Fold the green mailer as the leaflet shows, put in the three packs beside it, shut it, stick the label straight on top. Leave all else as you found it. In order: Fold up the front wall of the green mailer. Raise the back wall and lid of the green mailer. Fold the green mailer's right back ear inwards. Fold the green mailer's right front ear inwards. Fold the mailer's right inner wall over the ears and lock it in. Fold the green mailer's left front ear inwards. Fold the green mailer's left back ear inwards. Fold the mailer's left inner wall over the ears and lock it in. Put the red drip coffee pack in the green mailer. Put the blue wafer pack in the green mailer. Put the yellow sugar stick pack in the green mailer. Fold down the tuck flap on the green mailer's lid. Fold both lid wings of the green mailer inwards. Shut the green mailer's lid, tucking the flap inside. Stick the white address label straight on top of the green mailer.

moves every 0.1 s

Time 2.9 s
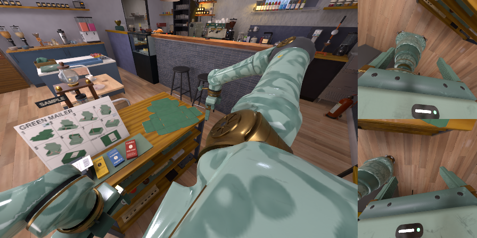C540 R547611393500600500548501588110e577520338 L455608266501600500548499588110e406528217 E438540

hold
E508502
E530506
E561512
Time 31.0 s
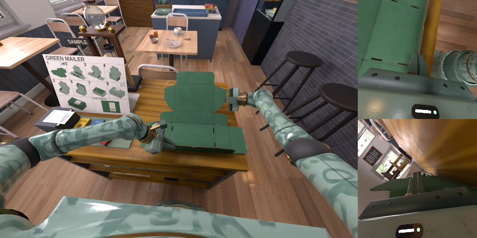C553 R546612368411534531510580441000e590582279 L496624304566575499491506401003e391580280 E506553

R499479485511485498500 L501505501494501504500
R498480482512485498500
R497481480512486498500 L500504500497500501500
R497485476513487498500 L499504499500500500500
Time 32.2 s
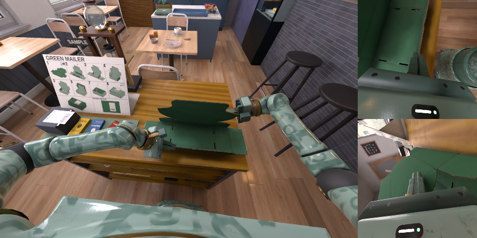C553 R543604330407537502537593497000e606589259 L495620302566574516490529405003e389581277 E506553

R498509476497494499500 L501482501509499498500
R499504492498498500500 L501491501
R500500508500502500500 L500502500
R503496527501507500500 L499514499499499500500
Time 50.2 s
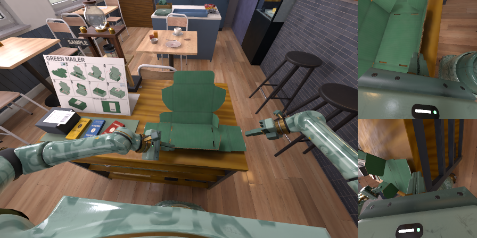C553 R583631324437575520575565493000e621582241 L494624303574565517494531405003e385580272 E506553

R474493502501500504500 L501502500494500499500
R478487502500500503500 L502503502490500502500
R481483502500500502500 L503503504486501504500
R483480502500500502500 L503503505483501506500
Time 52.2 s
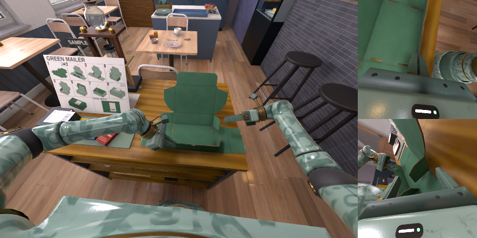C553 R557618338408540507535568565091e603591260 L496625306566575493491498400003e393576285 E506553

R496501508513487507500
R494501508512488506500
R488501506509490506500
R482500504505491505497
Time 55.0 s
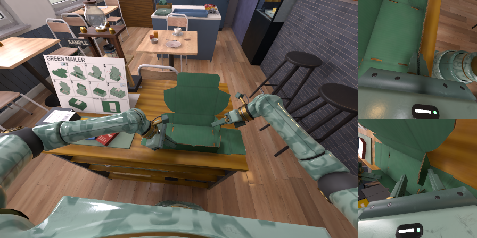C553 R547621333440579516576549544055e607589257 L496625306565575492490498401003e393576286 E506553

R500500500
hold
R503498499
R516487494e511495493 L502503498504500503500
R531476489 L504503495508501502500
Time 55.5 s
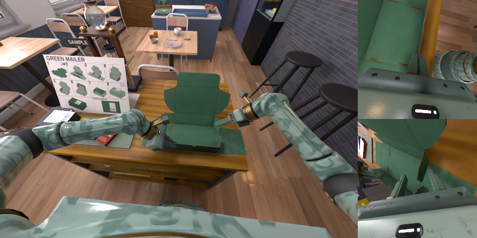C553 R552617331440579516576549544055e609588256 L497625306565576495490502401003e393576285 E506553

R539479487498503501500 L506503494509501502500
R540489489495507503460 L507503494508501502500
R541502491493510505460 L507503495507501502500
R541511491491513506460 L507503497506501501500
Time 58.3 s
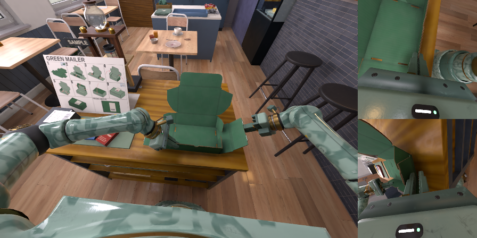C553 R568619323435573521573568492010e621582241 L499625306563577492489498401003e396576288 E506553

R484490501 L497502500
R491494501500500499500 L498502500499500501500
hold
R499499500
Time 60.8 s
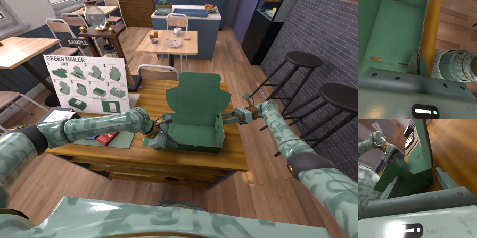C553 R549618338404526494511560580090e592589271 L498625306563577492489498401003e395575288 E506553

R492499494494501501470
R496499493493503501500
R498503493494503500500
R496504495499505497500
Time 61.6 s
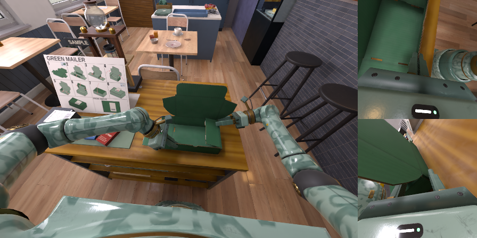C553 R546620335407535507527557578055e596596259 L498625306563577490488497401003e395575288 E506553

R503505497502511485515
R504503497499512485500e510503481
R504502497498511484500e510501485
R505501497496511484500 L501502500
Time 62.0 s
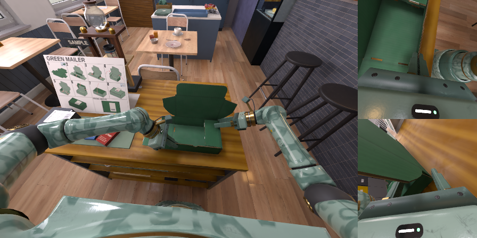C553 R547621334417552520548550572070e601598251 L498625306563577491488497401003e395576288 E506553

R504501496493510486500
R503501494490510488500
R501501492487509490485
R500501492486508491500
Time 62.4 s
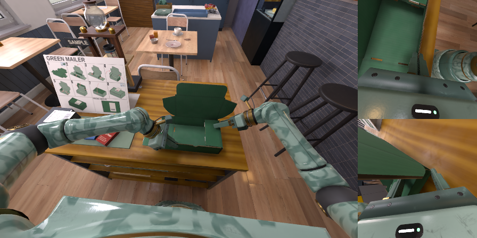C553 R548621332433570523569548555055e606594251 L498625306563577491489498401003e395575288 E506553

R502501494487507492500
R501501495491504495500
R500501496495502497500
hold
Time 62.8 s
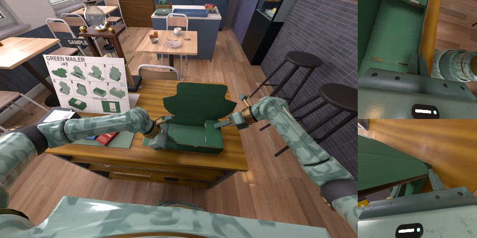C553 R549621330440578518576549543055e608591254 L498625306563577491488497401003e395575288 E506553

R499501498499500499500
hold
hold
R498500496499507501483
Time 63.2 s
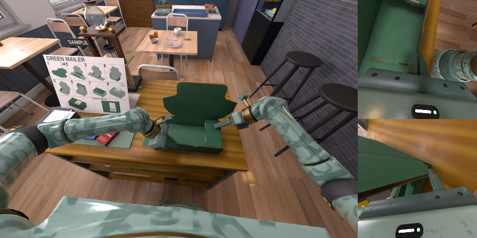C553 R549621330440578518577549542055e608591254 L498625306563577491488497401003e395575288 E506553

R497500494499515502500
R498500494500518501500
R498500494500518501500e500509480
R498500494499519502500 L500502500501499500500
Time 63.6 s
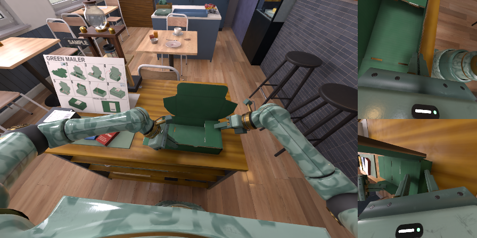C553 R548620328444577532583551522038e609594246 L498625306563577490488498401003e395575288 E506553

R498500494499519503500
R499500493499518502500
R499500493499517501500
R499501495501515498500
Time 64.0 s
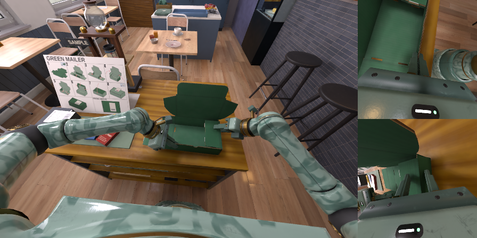C553 R547620326454576547584554496038e608597240 L498625306563577491487499401003e395576288 E506553

R499502496502511493493
R500502497503507487500
R500503498503504483500
R501504498503502482500
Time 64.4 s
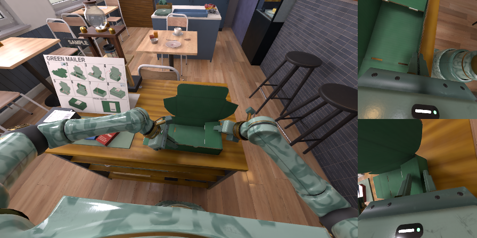C553 R548621325475580555592537489031e604599240 L498625306563577491487499401003e395576288 E506553

R501505499503501482494
R501506499503501481500
R500508499502501482495
R498514499501501486500
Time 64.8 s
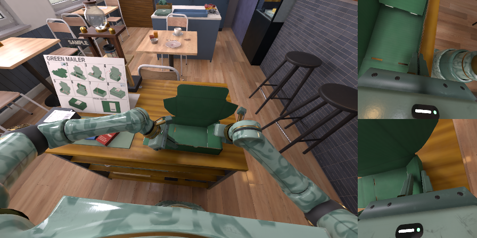C553 R548621325495581559598514488022e598602244 L498625306563577491487499401003e395576288 E506553

R496521500500500489515
R496524500499499491500
R497520500499500493500
R503510499
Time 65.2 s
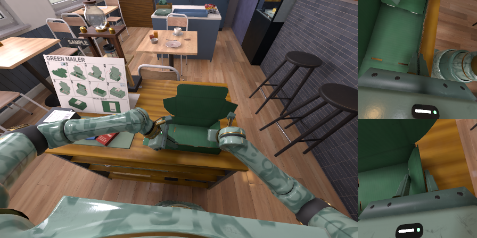C553 R547630325507581559599500488037e593605244 L498625306563577491488499401003e395576288 E506553

R507502499500500498500
R507498499
R505497499
hold
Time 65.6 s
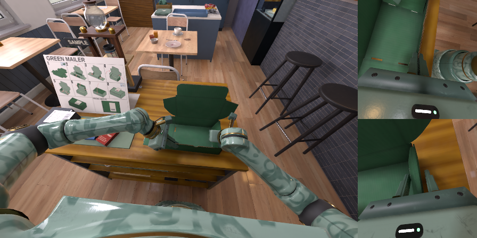C553 R549630324508581558599499488037e595604244 L499625306564576491488499401003e395576287 E506553

hold
hold
R501498500500500500463
hold
hold
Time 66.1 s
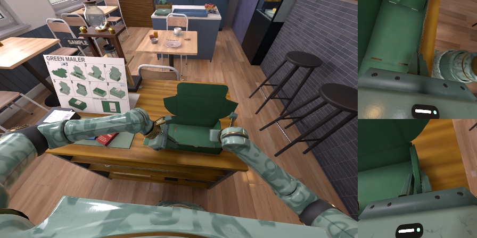C553 R549629325507581558599500488009e595604244 L498625306564576491488499401003e395576287 E506553

hold
hold
hold
R499504500500500500497
R500509500
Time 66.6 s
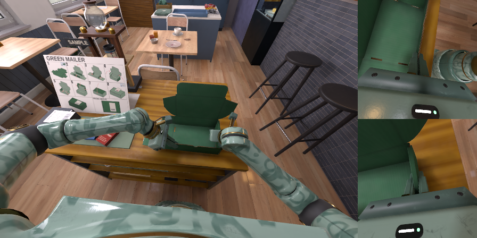C553 R549630325508581558599499488009e595604244 L498625306563577491488499401003e395576288 E506553

R500514500
R500518499501499500509
R500524499
R500520500500499500509
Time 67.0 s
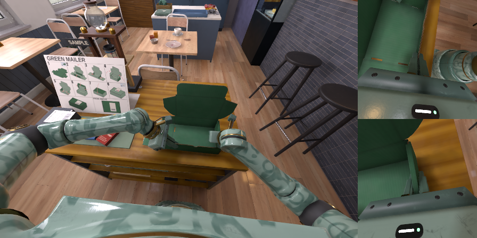C553 R549633325508581558599500487010e595604244 L498625306564577492488499401003e395576288 E506553

R501519500
hold
hold
R501516502
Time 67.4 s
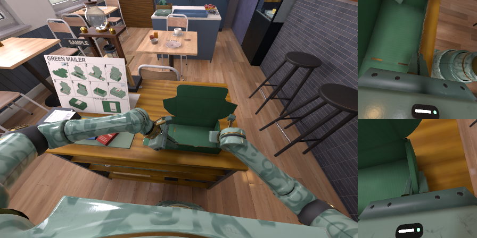C553 R549634325507583556599500488010e595605244 L498625306564577492488499401003e395576288 E506553

hold
hold
hold
R501511502504500498492 L500502501500500501519
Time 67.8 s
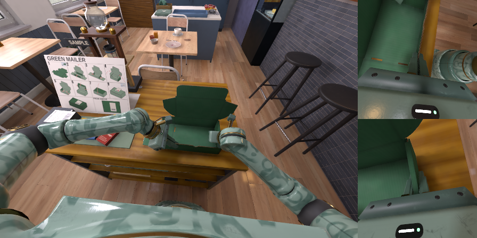C553 R549634325507583556599499488010e595605244 L498625306564577492488499401003e395576288 E506553

R501506502504499497500 L499501501499499501500
R501502502504500497500 L496495501498497500500
R501499502504500496500 L491487501496495500500
L483477500493491500500
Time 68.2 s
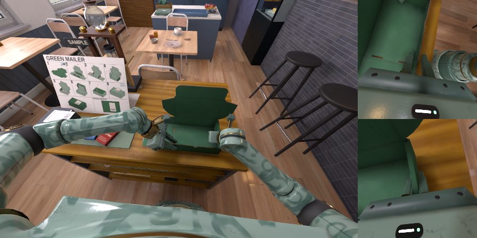C553 R548633324508582557599499489009e594605243 L496623306563577492493496400022e393574287 E506553

L477472499491487499500
L478480496491485498500
L482492494491485496492
L485500493492485496500
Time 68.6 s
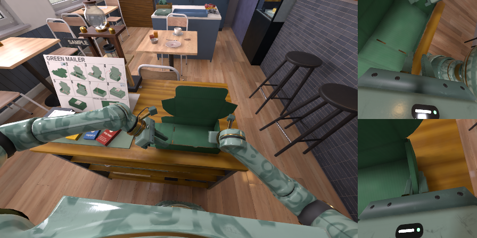C553 R548633325508581558599499489009e594605243 L487615304567574496513483402014e383568281 E506553

L485503492492484496494
L486505492492485495500
L488509493491485495497
L493521496490487494500
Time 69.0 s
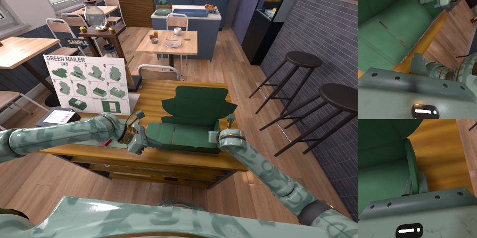C553 R548633325508581558599498489009e594605243 L481617301572570503534469411000e376566272 E506553

L497531500489489493500
L499525510488489495500
L500514519487488497500
L505506525486488498500
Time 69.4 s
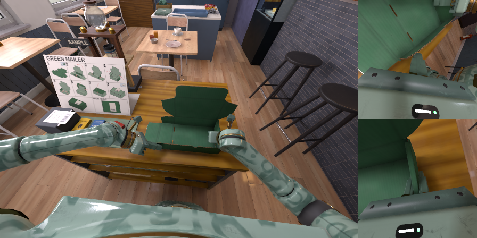C553 R548633325508581557599498489009e594605243 L480627305576564504545451425000e377570270 E506553

L509502528486489499500
R502501500501500497500 L516500526486492500500
L522500521485495502500
L525500513484497505500
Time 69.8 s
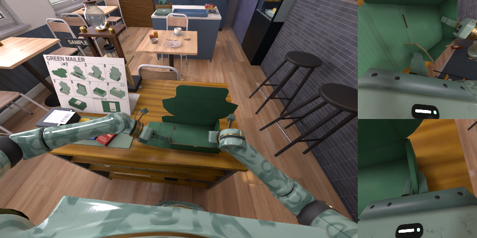C553 R549633325509581557599498487009e594605243 L486627315576565500553438442000e386574279 E506553

L523500506485497507500
L521500500486497510500
L519500496487496512500
L517500493489495513500
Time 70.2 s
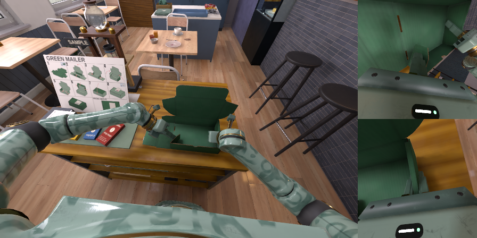C553 R549633325509581558599498487009e594605243 L496627316566574487565435461000e397573291 E506553

L515500490491495514500
L513499486493493514500
L509499487495491512500e515488515
L495499500500489503500
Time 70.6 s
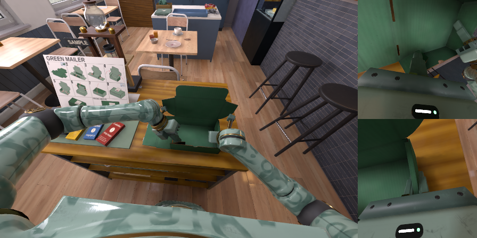C553 R548633325508581558599498488009e594605243 L502627311552584484580446475000e405569298 E506553

L479499516505489492500
L471499523507489487500
L470499525507489486500
L468499530505490488500
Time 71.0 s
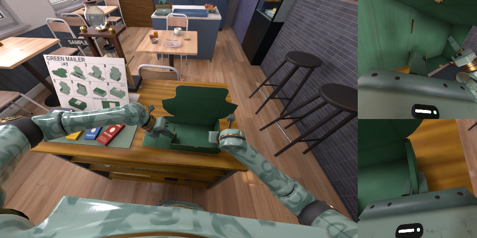C553 R549633325508581558599498488009e594605243 L493627319563577499576437483000e392570289 E506553

L464499535503490490500
L463500538502491491500
L465500539501492491500
L477500544502493494500
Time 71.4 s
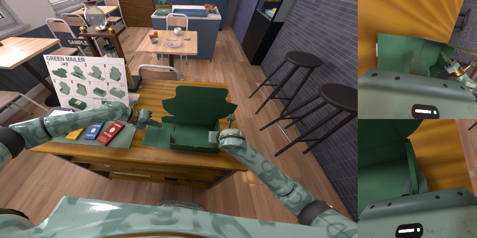C553 R548633325508581557599498488009e594605243 L476627336575565512566426491000e385570282 E506553

L494500546502495497500
L516501534499500499500
L530502516495506501500
L529501496495507501500
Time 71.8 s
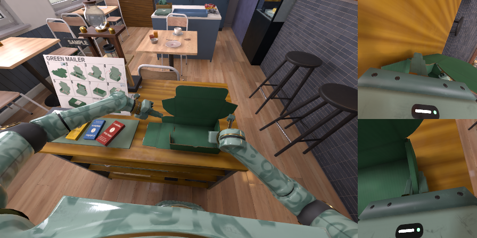C553 R548633324508582557599498488009e594605243 L480627350577563511564424493000e396574289 E506553

L519500481496505501500
L510500471497503501500
L508500467500501500500
L513501468504496500500
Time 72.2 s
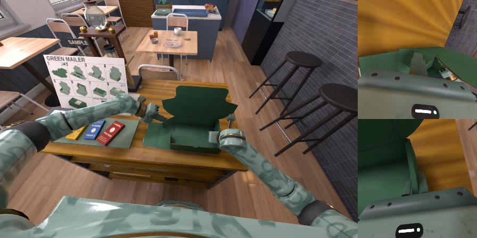C553 R549633324508582557599498488009e594605243 L486627342576565505565424493000e394573288 E506553

L519501473507492501500
L523499480509491503500
L525499487510492506500e509511500
L525499496510492510500e519521501
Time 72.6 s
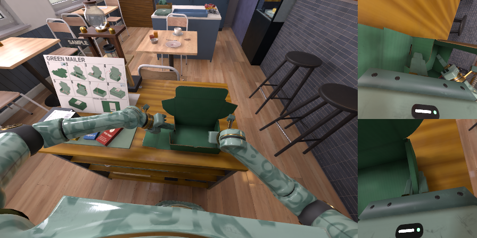C553 R548633324508581558599498489009e594605243 L495628331571567522569429491000e393575286 E506553

L524499504510492512500e527522506
L522499511509494514500e532514514
L518500515506497516500
L497499504500501510500
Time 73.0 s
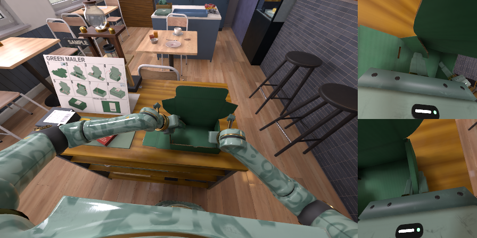C553 R548633324508581557599498488009e594605243 L504628334554576536583445490000e406581292 E506553

L470498487494504501500
L454498480491505496500
L451499482491505495500
L451501492492505496500
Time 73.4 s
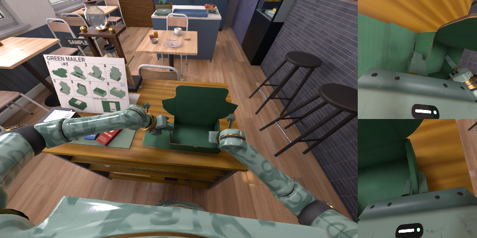C553 R549633325508581558599498488009e594605243 L489627328558578525581443490000e392574286 E506553

L449502503493505497500
L448502510493504498500
L448502512493504498500
L452502511494504498500
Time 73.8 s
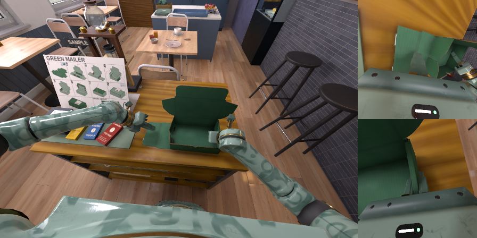C553 R548633324508581557599498488009e594605243 L470628330562578514579439491000e380565279 E506553

L458502509495504498500
L470501506497503499500
L483500504498502499500
L493500502
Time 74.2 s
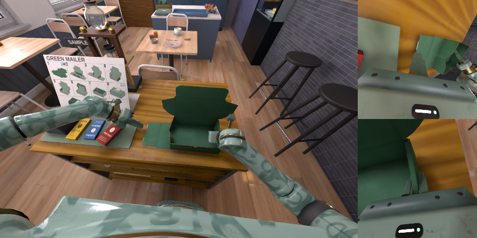C553 R548633325508581557599498488009e594605243 L453628334564576506576436491000e377563276 E506553

L498500500
hold
hold
R502501500501500502500 L500503500
R502501500502500507500 L501507500
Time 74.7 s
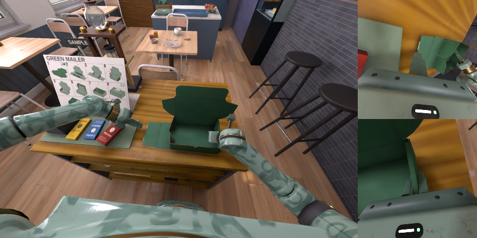C553 R548633325508582557599499488009e595605243 L453629334564576505576436491000e377563276 E506553

R502501500503500510500e517493493 L502508499
R502501500503500510500 L505506499
R502501501502500506500 L515504498500499498500
R501501501502500502500 L526500497499499496500
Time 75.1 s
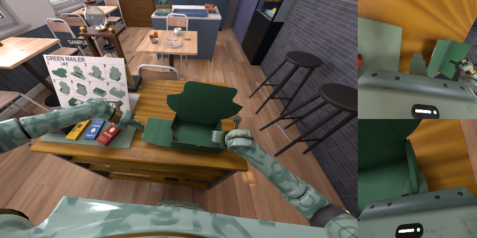C553 R549633324497581558599512488009e600602241 L456632334565576506576435491000e379565277 E506553

R500501501502500498500 L527491496499500496500
R500501501501500495500 L524483497500500497500
R499501500501500492500 L523479497500500498500
R497501500501500491500 L526478497
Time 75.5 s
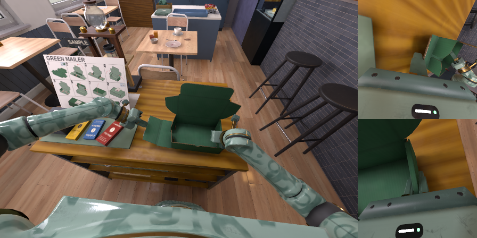C553 R550633324504582557599504487009e597603242 L466626333569573505573432492000e381566279 E506553

R497501501501499493500 L527479497
R497501501502499496500 L528480497500500502510
R497500500502499496500 L533484496501501503500e514494519
L534489497501501504520
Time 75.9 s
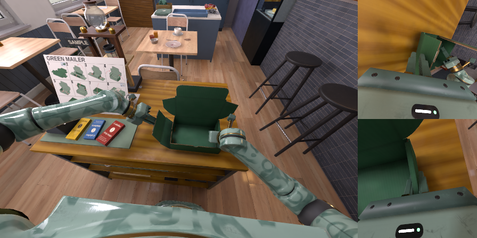C553 R549633325508582557599498488009e594605244 L478618331566575505575434492010e385563285 E506553

L530491498501500503500
L527495497500499501510
L524500496500500500500
L521503497501500500506
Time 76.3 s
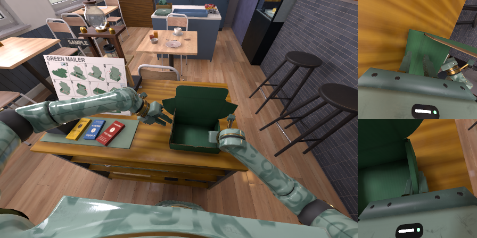C553 R549633325508581557599498488009e594605243 L489616330564577506577436492030e392564292 E506553

L517507498503498500500
L514508498506495501504
L509508498511492503500
L504507498514491504500
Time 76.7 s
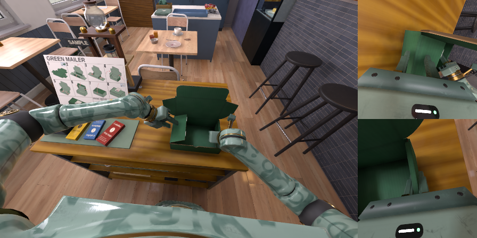C553 R549633325508582557599498488009e595604243 L495619329561577518579440491039e395567293 E506553

R499501500 L502506498514491505500
L501505499513492508500
L500504500512494512500
L498504500510496516492
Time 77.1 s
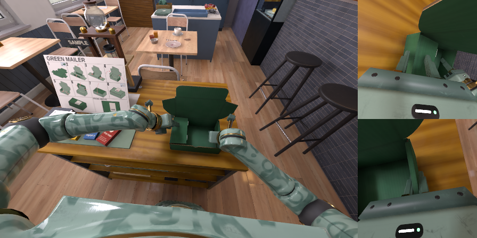C553 R549633325508582557599498489009e595604244 L495620329549578540587451490039e398572292 E506553

L498504500508497518500
L498504500507498518488
L498505500507499518500
L498507500507499518494
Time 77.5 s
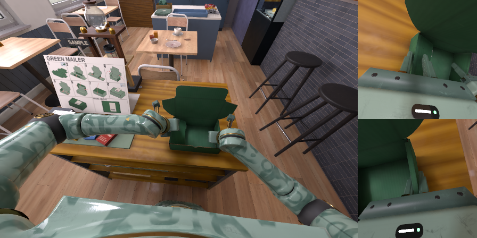C553 R548633325508582556599498488009e594605244 L495621329527582551596476488026e408574297 E506553

L500513500505499516500
L502520499503500513515e523507506
L503525499501500510500
L502522501501500509500
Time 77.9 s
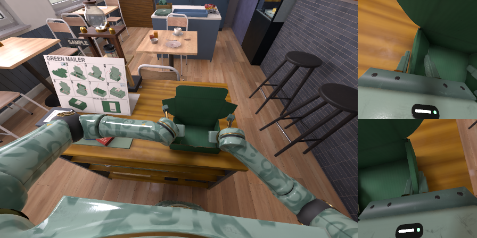C553 R548633325508582556599498488009e594605244 L496626329512581557599494488038e418577300 E506553

L497513500501500506500
L492504500
L492500500
L494498500
